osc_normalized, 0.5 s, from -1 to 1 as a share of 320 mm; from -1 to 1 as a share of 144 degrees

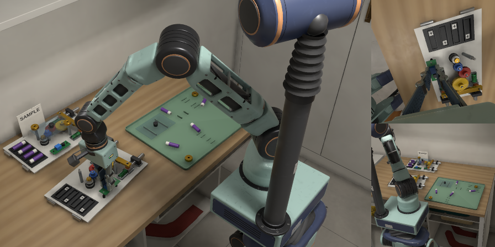R 428 264 59, 1 -7 -100, 99 13 0, 15. Base. Camera -357 794 1068, 50 -58 -64, -75 -66 0

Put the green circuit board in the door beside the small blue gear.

[0.003, 0.003, -0.018, 0.000, 0.000, 0.000, 0.89, 0.000, 0.000, 0.000]
